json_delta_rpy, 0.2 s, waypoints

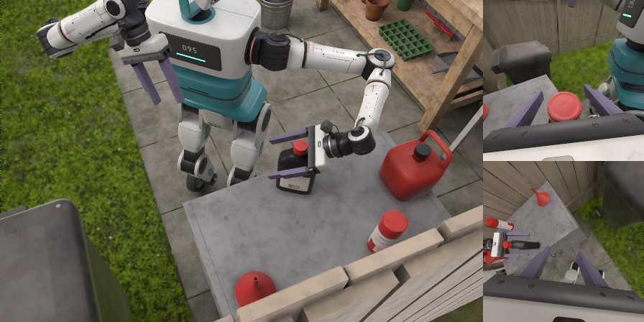R 365 49 332, 19 40 -90, 8 -92 -39, 70. L 322 342 152, 22 -85 -49, -94 -31 12, 105. Camera 948 532 1121, -50 -23 -83, -39 92 -2

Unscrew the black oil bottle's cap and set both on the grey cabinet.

{"right": {"position": {"x": 0.0, "y": -0.1, "z": -0.1}}, "left": {"position": {"x": 0.0, "y": -0.1, "z": 0.0}, "rotation": {"roll": 0.1, "pitch": -0.2, "yaw": 0.0}}}
